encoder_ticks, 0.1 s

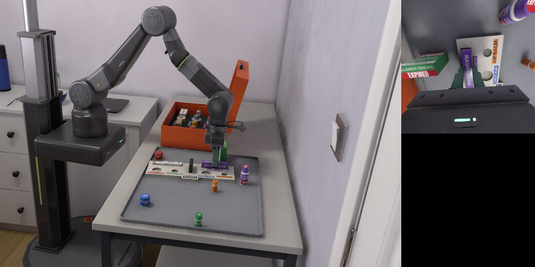R joints 6 51 74 0 54 -16, 619 -126 871, 0 0 -100, 17 -98 0, 20. Torso joints 457. Camera 800 -1412 1511, -17 91 -38, 98 21 6
2118,2630,2895,2046,2664,1865,20,457

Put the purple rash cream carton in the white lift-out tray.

2118,2640,2897,2046,2652,1865,19,457
